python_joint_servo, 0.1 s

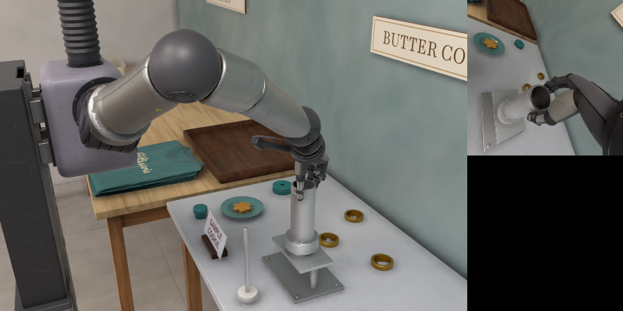R joints 161 56 0 122 129 21 158, 436 -205 1018, -4 5 -100, 79 62 0, 49, tips 12 8 105, 20 72 106, 5 68 105, -8 36 47. Torso joints 836. Base. Camera -6 -982 1488, 31 86 -40, 93 -36 -3
arm.servo_j([2.810, 0.982, 0.003, 2.125, 2.255, 0.366, 2.765])
arm.gripper.move(0.049)
arm.move_thumb(0.012, 0.008, 0.105)
arm.move_index(0.020, 0.072, 0.106)
arm.move_middle(0.005, 0.068, 0.105)
arm.move_ring(-0.008, 0.036, 0.047)
torso.move(0.836)
base.move(0.000, 0.000, 0.000)

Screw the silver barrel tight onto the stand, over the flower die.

arm.servo_j([2.812, 0.981, 0.002, 2.125, 2.256, 0.366, 2.766])
arm.gripper.move(0.062)
arm.move_thumb(0.012, 0.001, 0.105)
arm.move_index(0.020, 0.076, 0.106)
arm.move_middle(0.005, 0.075, 0.105)
arm.move_ring(-0.008, 0.035, 0.051)
